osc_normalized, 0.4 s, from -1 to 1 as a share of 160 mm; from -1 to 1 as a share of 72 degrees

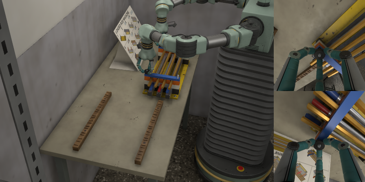R 581 54 123, -1 0 -100, -22 98 0, 26, tips 0 -21 146, 18 10 146, -18 10 146. L 520 388 121, 0 -1 -100, -7 -100 1, 26, tips 0 21 146, 18 -11 146, -18 -9 146. Base. Camera -139 1824 1119, 37 -72 -58, -89 -45 0

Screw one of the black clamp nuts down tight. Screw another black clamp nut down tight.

[-0.002, -0.006, 0.000, -0.001, 0.000, 0.299, 0.59, 0.000, -0.076, 0.028, 0.092, 0.055, 0.042, -0.075, 0.063, 0.034, -0.002, -0.001, 0.000, -0.001, 0.001, 0.297, 0.59, 0.000, 0.071, 0.027, 0.080, -0.056, 0.037, -0.082, -0.048, 0.038, 0.000, 0.000, 0.000]
